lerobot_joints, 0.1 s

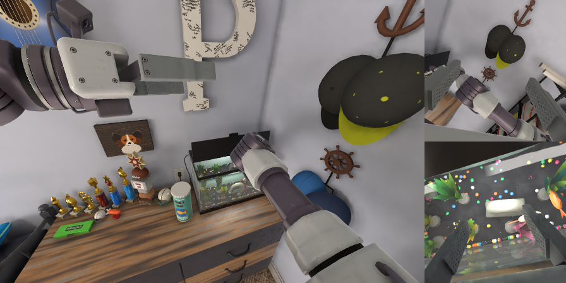R joints 94 1 123 53 48 -5 30, 748 -384 259, 53 -1 -85, -1 -100 0, 80. L joints 98 28 -31 126 -62 -3 -34, 397 -70 800, 26 -96 -7, -92 -27 30, 104. Torso joints 891. Camera 144 -29 828, 83 -27 -49, -31 -95 0
{"right_j1.pos": 93.9, "right_j2.pos": 1.2, "right_j3.pos": 123.5, "right_j4.pos": 52.8, "right_j5.pos": 47.6, "right_j6.pos": -4.9, "right_j7.pos": 29.8, "right_grip.pos": 77, "left_j1.pos": 98.3, "left_j2.pos": 28.0, "left_j3.pos": -31.0, "left_j4.pos": 125.9, "left_j5.pos": -62.1, "left_j6.pos": -2.8, "left_j7.pos": -34.2, "left_grip.pos": 100, "t1.pos": 890.9}

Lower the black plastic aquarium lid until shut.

{"right_j1.pos": 97.5, "right_j2.pos": 0.2, "right_j3.pos": 121.9, "right_j4.pos": 55.4, "right_j5.pos": 50.3, "right_j6.pos": -4.0, "right_j7.pos": 29.1, "right_grip.pos": 77, "left_j1.pos": 98.4, "left_j2.pos": 28.1, "left_j3.pos": -31.0, "left_j4.pos": 126.0, "left_j5.pos": -62.2, "left_j6.pos": -2.8, "left_j7.pos": -34.1, "left_grip.pos": 100, "t1.pos": 891.0}
